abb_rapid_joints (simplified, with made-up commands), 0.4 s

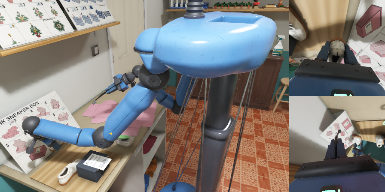R joints -24 8 131 8 -82 -55, 532 20 285, 70 47 -54, -70 33 -63, 9. L joints 30 32 76 27 -106 -112, 591 395 110, 21 -39 -90, 98 4 21, 45. Torso joints 677. Base. Camera -282 793 807, 51 -73 -46, -83 -56 -3
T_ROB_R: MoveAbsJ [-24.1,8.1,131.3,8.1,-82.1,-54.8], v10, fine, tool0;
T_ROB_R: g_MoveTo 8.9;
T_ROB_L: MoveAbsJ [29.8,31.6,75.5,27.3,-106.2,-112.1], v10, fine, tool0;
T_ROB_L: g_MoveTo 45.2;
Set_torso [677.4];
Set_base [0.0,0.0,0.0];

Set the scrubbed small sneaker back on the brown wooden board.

T_ROB_R: MoveAbsJ [-24.2,9.3,126.3,6.5,-79.0,-81.6], v80, fine, tool0;
T_ROB_R: g_MoveTo 0.0;
T_ROB_L: MoveAbsJ [28.6,36.6,58.8,14.3,-100.8,-107.0], v200, fine, tool0;
T_ROB_L: g_MoveTo 35.3;
Set_base [0.0,0.2,0.0];
